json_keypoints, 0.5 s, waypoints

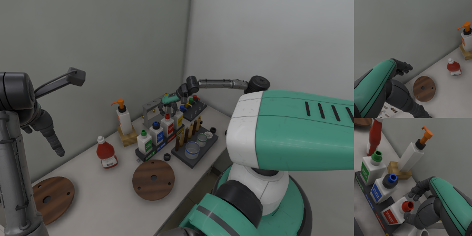R 540 -130 206, 0 3 -100, 87 49 2, 34, tips 15 22 124, 24 71 125, 6 71 125, -10 40 64, -21 39 59. L 482 352 472, 0 -1 -100, -100 0 0, 96, tips 15 12 123, 21 -106 124, 4 -106 125, -13 -107 122, -28 -104 102. Base. Camera 97 348 800, 45 -57 -69, -74 -67 7
{"right": {"points": [540.1, -133.0, 326.1, 516.8, -143.1, 205.8, 563.8, -116.3, 206.6], "thumb": [15.3, 22.0, 124.0], "index": [23.7, 71.2, 125.3], "middle": [6.4, 70.9, 125.2], "ring": [-9.9, 39.9, 64.1], "little": [-21.5, 38.5, 58.6]}, "left": {"points": [481.7, 352.7, 591.6, 423.5, 351.8, 471.7, 539.5, 351.7, 471.5], "thumb": [15.0, 12.0, 123.1], "index": [21.1, -105.7, 124.2], "middle": [4.0, -106.2, 125.3], "ring": [-12.5, -106.9, 121.5], "little": [-28.1, -104.4, 102.2]}, "base": [0.0, 0.0, 0.000]}

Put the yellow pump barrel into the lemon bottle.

{"right": {"points": [599.8, -186.7, 361.4, 575.7, -195.9, 241.2, 625.0, -174.4, 241.7], "thumb": [15.4, 21.6, 124.0], "middle": [6.4, 70.8, 125.2], "ring": [-9.9, 39.9, 65.8], "little": [-21.4, 38.5, 59.2]}, "left": {"points": [481.6, 352.9, 591.6, 423.5, 351.9, 471.7, 539.5, 351.9, 471.5]}, "base": [0.1, 0.1, 0.000]}
